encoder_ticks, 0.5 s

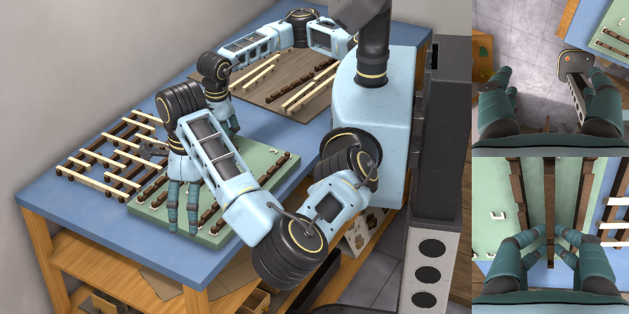R joints 78 51 -82 110 -98 91 -101, 445 -185 859, 0 0 -100, 94 -34 0, 6, tips 18 -11 130, 19 11 131, -19 11 130, -19 -11 130. L joints 140 79 -106 119 -64 115 -46, 342 330 1086, 0 0 -100, 0 -100 0, 112, tips 19 65 131, 19 -65 131, -19 -65 131, -19 65 131. Torso joints 625. Base. Camera -12 1232 1911, 23 -77 -60, -97 -24 -6
2935,2628,1116,3304,936,3085,894,6,18,-11,130,19,11,131,-19,11,130,-19,-11,130,3645,2945,846,3398,1318,3352,1526,112,19,65,131,19,-65,131,-19,-65,131,-19,65,131,625,0,0,2048

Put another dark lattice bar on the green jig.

2930,2622,1115,3296,931,3076,890,0,18,0,126,19,-7,122,-19,-6,122,-19,6,122,3644,2945,846,3398,1318,3352,1526,112,19,65,131,19,-65,131,-19,-65,131,-19,65,131,625,0,0,2048
